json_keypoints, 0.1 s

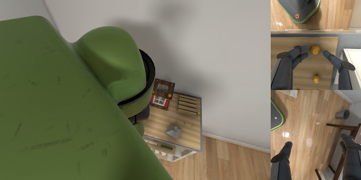R 339 -317 110, 40 -15 -90, 85 -31 43, 126, tips 0 -75 146, 12 74 147, -12 74 147. L 67 480 45, 3 -3 -100, -71 70 -4, 38, tips 0 28 146, 12 -27 147, -12 -27 147. Base. Head 68 55. Camera 58 67 998, 22 54 -81, 93 -38 0
{"right": {"points": [290.9, -299.5, 219.0, 277.0, -294.2, 79.4, 401.1, -339.7, 141.6], "thumb": [0.0, -74.9, 145.6], "index": [11.5, 73.7, 146.7], "middle": [-11.5, 73.7, 146.7]}, "left": {"points": [63.9, 482.7, 164.4, 46.4, 499.7, 43.5, 87.4, 459.4, 45.6], "thumb": [0.0, 27.7, 145.6], "index": [11.5, -27.1, 146.9], "middle": [-11.5, -27.0, 146.8]}, "base": [0.0, 0.0, 0.000], "head": [1.181, 0.952]}

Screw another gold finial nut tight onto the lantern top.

{"right": {"points": [291.1, -299.3, 219.1, 277.1, -294.0, 79.4, 401.2, -339.6, 141.6], "index": [11.5, 73.6, 146.8], "middle": [-11.5, 73.6, 146.8]}, "left": {"points": [64.0, 482.8, 151.2, 46.7, 499.9, 30.2, 88.0, 459.5, 32.4], "thumb": [0.0, 27.6, 145.7], "index": [11.5, -26.8, 147.2], "middle": [-11.5, -27.6, 146.7]}, "base": [-0.2, 0.1, 0.000]}
